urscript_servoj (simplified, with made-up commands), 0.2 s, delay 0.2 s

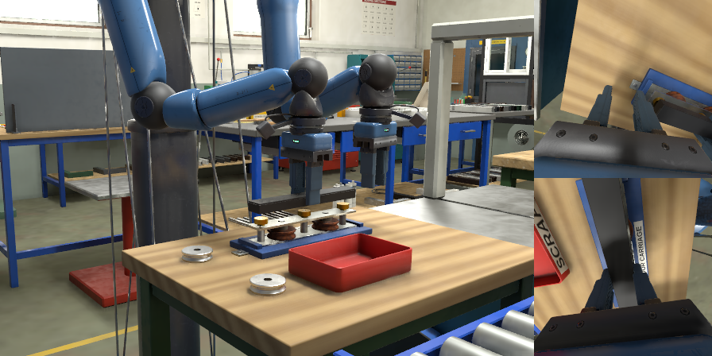R joints -35 9 98 0 -107 -55, 413 21 967, 0 0 -100, -100 0 0, 33. L joints -2 -1 112 0 -111 -166, 418 206 978, 0 0 -100, 21 -98 0, 36. Torso joints 822. Base. Camera 1235 -698 1191, -78 60 -17, 61 80 0
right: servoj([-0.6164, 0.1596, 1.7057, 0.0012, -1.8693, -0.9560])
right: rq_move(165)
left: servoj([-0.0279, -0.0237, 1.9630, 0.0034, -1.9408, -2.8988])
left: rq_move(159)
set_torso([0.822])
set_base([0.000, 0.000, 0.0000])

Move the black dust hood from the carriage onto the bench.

right: servoj([-0.6953, 0.0511, 1.8107, 0.0015, -1.8655, -0.8771])
right: rq_move(196)
set_base([0.000, 0.000, -0.0002])
